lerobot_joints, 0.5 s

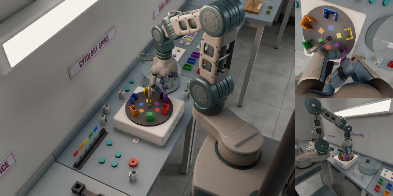R joints 30 -6 -7 139 0 49 97, 417 -178 156, -3 1 -100, -51 -86 1, 22, tips 0 -23 157, -23 0 97, 0 18 157, 15 0 128. Torso joints 588. Base. Camera 25 736 1055, 33 -64 -69, -89 -45 -1
{"j1.pos": 29.9, "j2.pos": -6.0, "j3.pos": -6.6, "j4.pos": 139.0, "j5.pos": 0.2, "j6.pos": 49.3, "j7.pos": 96.7, "grip.pos": 14, "thumb_x.pos": 0.0, "thumb_y.pos": -23.0, "thumb_z.pos": 156.7, "index_x.pos": -22.7, "index_y.pos": 0.0, "index_z.pos": 96.6, "middle_x.pos": 0.0, "middle_y.pos": 18.2, "middle_z.pos": 157.1, "ring_x.pos": 15.1, "ring_y.pos": 0.0, "ring_z.pos": 128.1, "t1.pos": 587.6, "forward.pos": 0.0, "left.pos": 0.0, "turn_left.pos": 0.0}

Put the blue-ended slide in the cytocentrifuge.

{"j1.pos": 29.9, "j2.pos": -6.0, "j3.pos": -6.6, "j4.pos": 139.0, "j5.pos": 0.2, "j6.pos": 49.3, "j7.pos": 96.7, "grip.pos": 14, "thumb_x.pos": 0.0, "thumb_y.pos": -20.0, "thumb_z.pos": 157.3, "index_x.pos": -23.4, "index_y.pos": 0.0, "index_z.pos": 97.9, "middle_x.pos": 0.0, "middle_y.pos": 20.4, "middle_z.pos": 157.2, "ring_x.pos": 18.1, "ring_y.pos": 0.0, "ring_z.pos": 125.2, "t1.pos": 587.6, "forward.pos": 0.1, "left.pos": 0.0, "turn_left.pos": 0.0}
